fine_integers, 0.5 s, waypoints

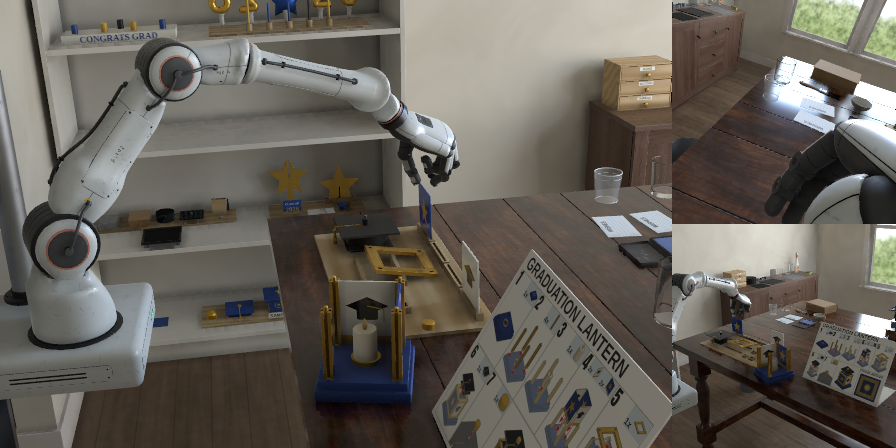R 790 334 158, 2 35 -94, 100 2 3, 18, tips 21 47 176, 34 86 178, 9 86 178, -14 57 94, -30 56 84. Base. Camera 405 -1478 778, 9 93 -37, 99 -12 -4
79006,33375,15847,-20155,-20666,-3926,1794,2090,4675,17649,3409,8596,17759,899,8602,17788,-1431,5680,9422,-3010,5569,8435,0,0,0

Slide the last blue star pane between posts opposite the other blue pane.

78962,33407,13971,-20091,-20829,-4025,1744,2101,4671,17646,3407,8601,17758,897,8572,17787,-1440,5678,9416,-2964,5573,8453,-2,1,0
